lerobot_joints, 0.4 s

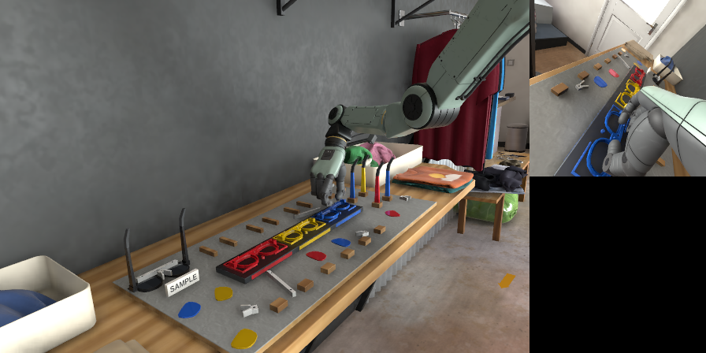R joints 4 35 51 31 -105 -115, 606 50 54, -3 -3 -100, -42 91 -2, 20, tips 23 29 129, 23 84 131, 8 52 89, -14 49 80. Torso joints 758. Base. Camera -265 715 436, 86 -44 -26, -47 -88 -5
{"j1.pos": 4.4, "j2.pos": 35.3, "j3.pos": 51.2, "j4.pos": 31.2, "j5.pos": -105.4, "j6.pos": -115.4, "grip.pos": 18, "thumb_x.pos": 22.6, "thumb_y.pos": 28.7, "thumb_z.pos": 128.6, "index_x.pos": 22.9, "index_y.pos": 84.3, "index_z.pos": 130.6, "middle_x.pos": 8.3, "middle_y.pos": 52.0, "middle_z.pos": 89.4, "ring_x.pos": -13.6, "ring_y.pos": 48.5, "ring_z.pos": 79.6, "t1.pos": 757.5, "forward.pos": 0.0, "left.pos": 0.0, "turn_left.pos": 0.0}

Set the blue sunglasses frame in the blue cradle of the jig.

{"j1.pos": 4.2, "j2.pos": 35.8, "j3.pos": 50.6, "j4.pos": 30.6, "j5.pos": -105.9, "j6.pos": -115.3, "grip.pos": 19, "thumb_x.pos": 22.6, "thumb_y.pos": 27.9, "thumb_z.pos": 128.6, "index_x.pos": 22.9, "index_y.pos": 85.1, "index_z.pos": 130.6, "middle_x.pos": 8.3, "middle_y.pos": 52.1, "middle_z.pos": 89.5, "ring_x.pos": -13.6, "ring_y.pos": 48.6, "ring_z.pos": 79.5, "t1.pos": 757.5, "forward.pos": 0.2, "left.pos": 0.0, "turn_left.pos": 0.0}
